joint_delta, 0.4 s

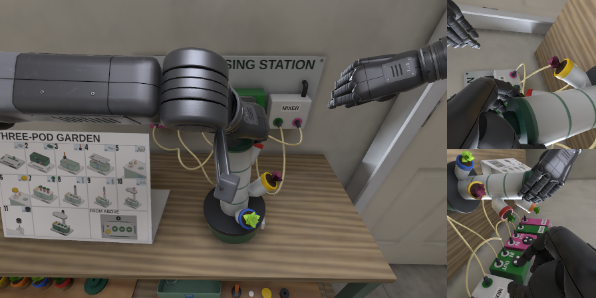R joints 99 63 -63 94 115 -69 -81, 539 -263 350, 70 11 -71, -16 99 0, 13, tips 15 27 124, 15 67 126, 6 43 74, -10 40 66, -21 39 59. L joints 122 23 -91 114 68 -68 16, 470 -25 301, 61 25 -75, -33 94 5, 68, tips 24 -8 125, 22 -92 126, 5 -90 126, -12 -87 122, -27 -87 109. Torso joints 246. Base. Head 0 33. Camera 126 -2 548, 79 0 -61, 0 -100 0

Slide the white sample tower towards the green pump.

R500501500503500501501501t500500501i500500500m500500500r500500499l501501499 L496450473388480473527485t494460491i498524498m499512498r500504500 B500500500
